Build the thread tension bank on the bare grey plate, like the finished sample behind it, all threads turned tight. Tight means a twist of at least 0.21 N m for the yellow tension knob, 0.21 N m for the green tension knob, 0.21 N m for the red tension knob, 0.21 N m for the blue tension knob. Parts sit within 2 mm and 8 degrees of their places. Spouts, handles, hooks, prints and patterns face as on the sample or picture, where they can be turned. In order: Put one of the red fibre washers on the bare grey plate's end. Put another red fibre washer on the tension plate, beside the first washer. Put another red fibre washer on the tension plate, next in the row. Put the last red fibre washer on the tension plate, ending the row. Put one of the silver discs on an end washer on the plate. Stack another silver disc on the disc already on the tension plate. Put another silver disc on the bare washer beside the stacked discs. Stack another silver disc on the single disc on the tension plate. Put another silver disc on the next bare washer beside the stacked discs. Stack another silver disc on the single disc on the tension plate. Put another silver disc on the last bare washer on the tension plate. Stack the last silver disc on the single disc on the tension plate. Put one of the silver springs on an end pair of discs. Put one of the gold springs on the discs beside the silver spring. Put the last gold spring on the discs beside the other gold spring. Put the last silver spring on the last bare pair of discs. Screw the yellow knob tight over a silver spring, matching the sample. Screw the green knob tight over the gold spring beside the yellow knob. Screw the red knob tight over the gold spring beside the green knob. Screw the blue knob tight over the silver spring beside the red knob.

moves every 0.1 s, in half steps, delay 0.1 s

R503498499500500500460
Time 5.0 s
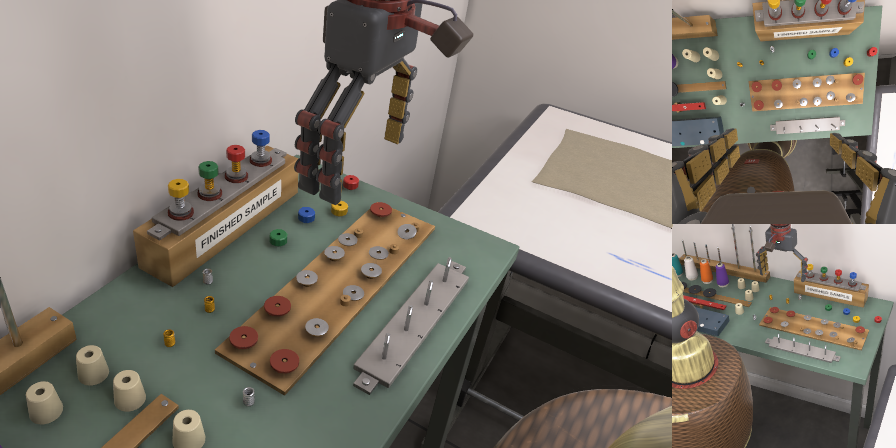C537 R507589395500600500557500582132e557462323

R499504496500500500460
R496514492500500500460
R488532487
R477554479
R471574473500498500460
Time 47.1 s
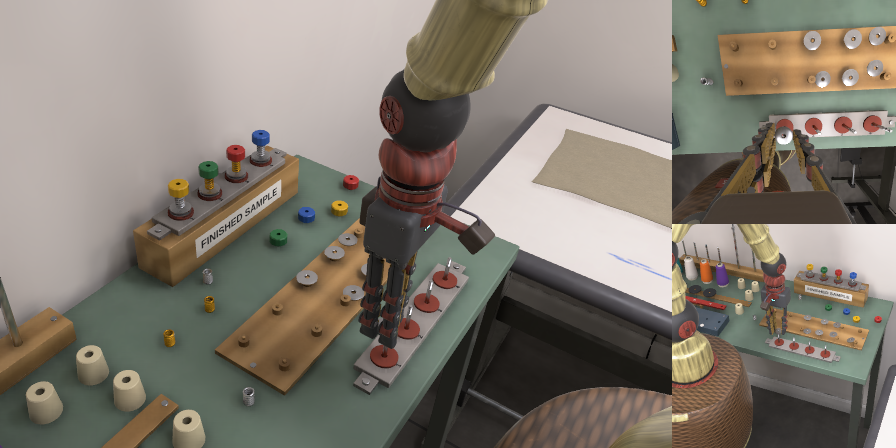C537 R520635385500600500555500583028e546475343

hold
R502502501
R502506501
R503508499
R503508499
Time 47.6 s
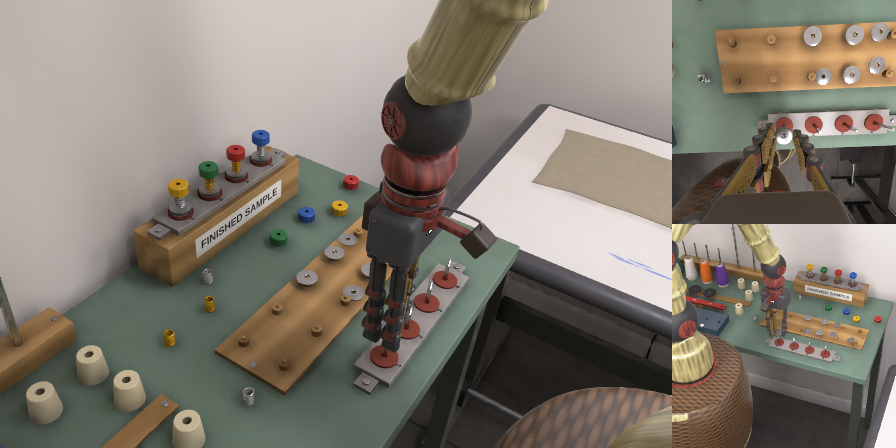C537 R520637385500600500555500583028e546475344

R503518499
R501526498
R500532500
R503532499
R503524499
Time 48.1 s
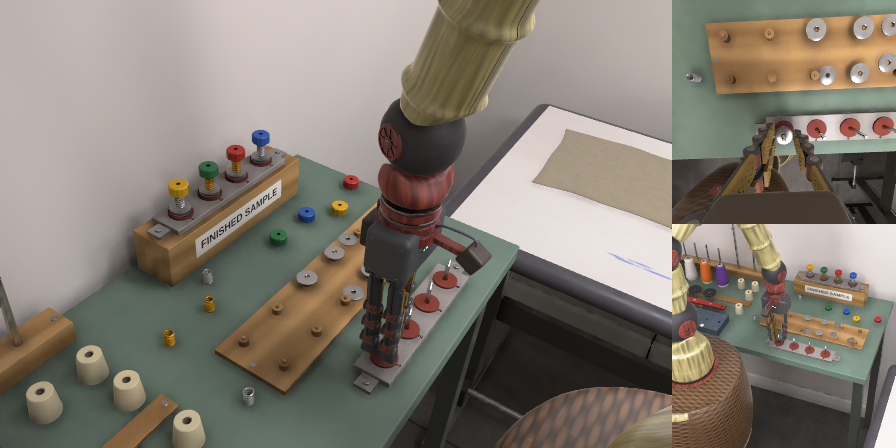C537 R520644385500600499555500583028e542480350

R501512498
R501502498
hold
hold
hold
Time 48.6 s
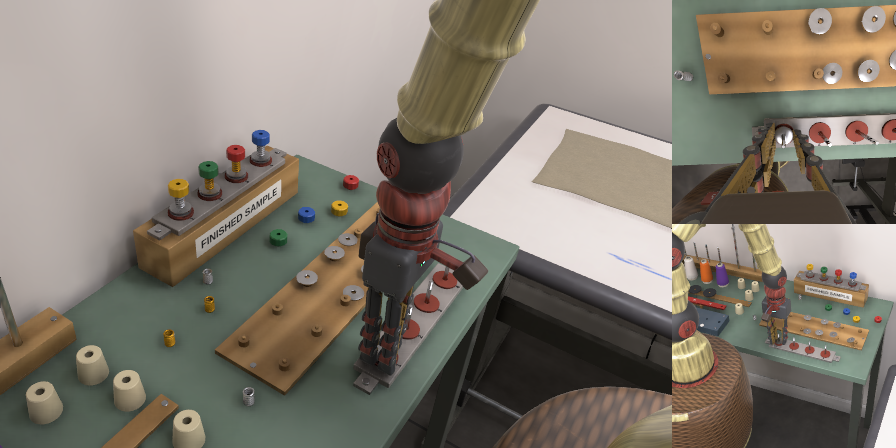C537 R520647386500600500555500583028e542481351

R503498499500500500512
hold
hold
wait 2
R501498498
hold
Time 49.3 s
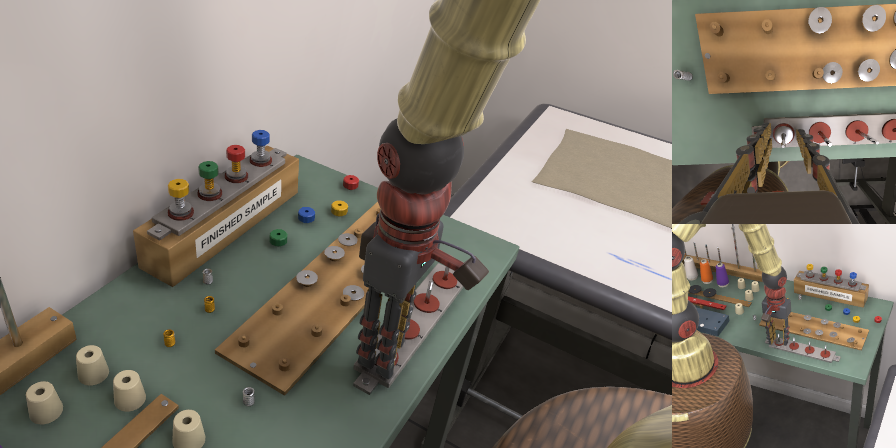C537 R521647386500600500555500583040e542482351

hold
hold
R500484500
R500470500
R499452504
R493442508
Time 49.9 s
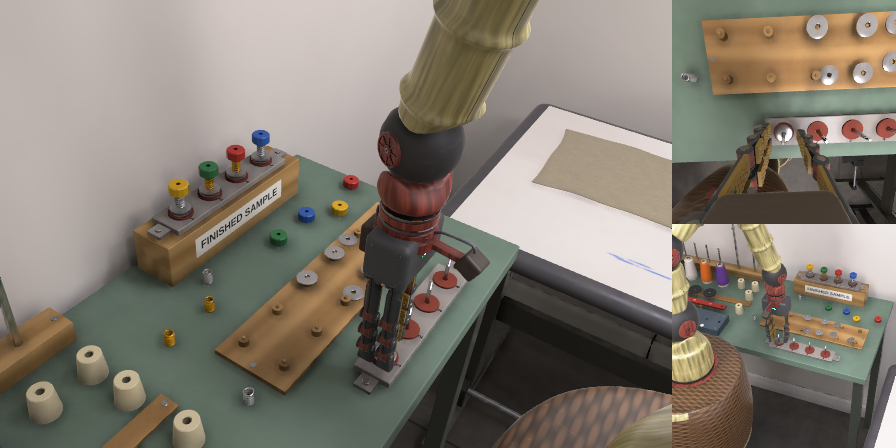C537 R520642386500600500555500583040e544478347

R475450529
R460470549
R445488572
R438498580
R436502581
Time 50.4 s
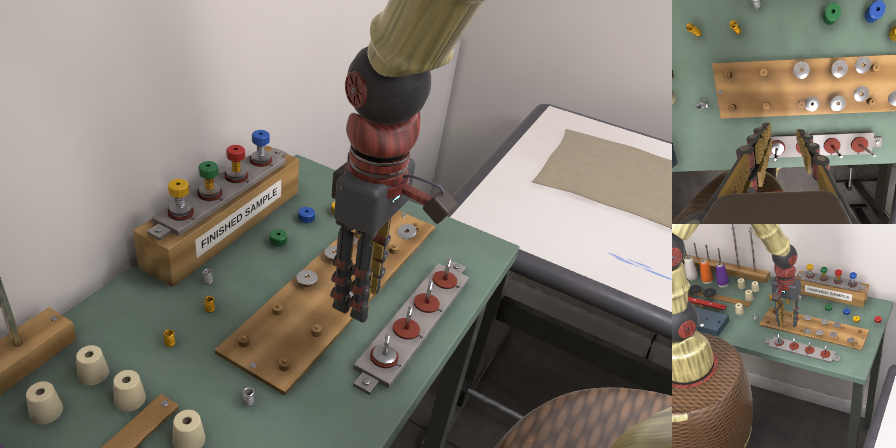C537 R510634399500600499555500583040e542477349

R440504576
R450508565
R459514551
R473514535
R485510518
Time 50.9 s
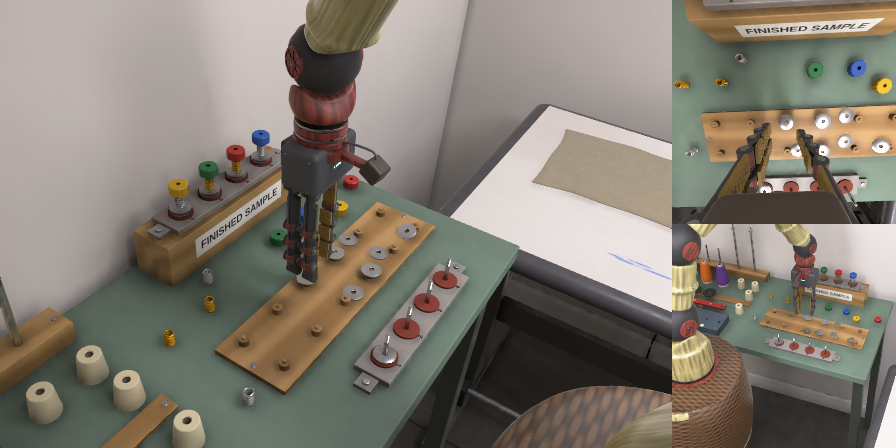C537 R495638417501600499555501583040e533486361

R494502504
R498498499
hold
R501498498502500501500
hold
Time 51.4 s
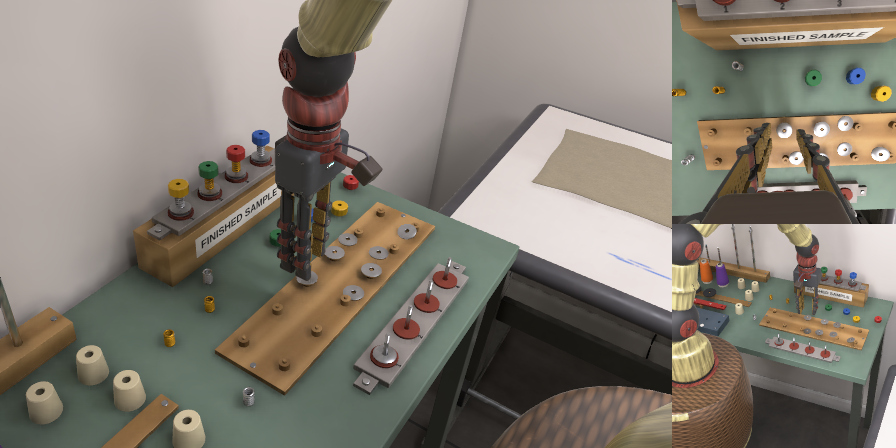C537 R494639419500600500555500583040e531488363

hold
R503504497
R505514498
R505524498
R503526499
